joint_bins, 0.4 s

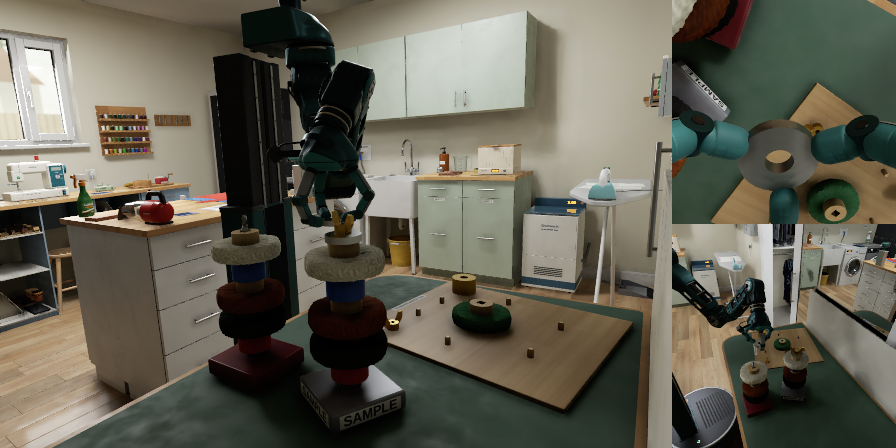R joints 56 40 99 -33 -109 -147, 302 -436 219, -1 1 -100, 33 94 0, 40, tips 0 -32 137, 23 13 136, -23 13 136. Torso joints 739. Base. Camera 585 -1089 352, -38 91 -18, 92 38 -5

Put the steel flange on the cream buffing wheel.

158 163 87 126 129 140 44 128 128 128 129 127 128 128 128 128 128 128 128 128
